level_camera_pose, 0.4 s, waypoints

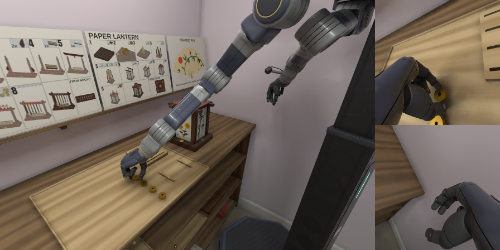R 457 280 947, 0 100 0, 3 0 100, 34, tips 15 23 125, 24 71 126, 6 71 125, -10 40 67, -21 39 60. L -184 476 561, 0 100 0, 99 0 -14, 11, tips 15 -28 125, 15 -65 126, 6 -43 74, -10 -40 66, -21 -39 60. Base. Camera 498, 1 41 91, 100 -3 0
R614570487500600500503500600034t500500500i500500500m500500500r500500500l500500500 L454619390500600500599500486011t500500500i500500500m500500500r500500500l500500500 B500500500

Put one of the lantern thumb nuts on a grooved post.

Rr500501499 L454619390500600500599500486000t501488496i502512496m500500497r500500497l501500497
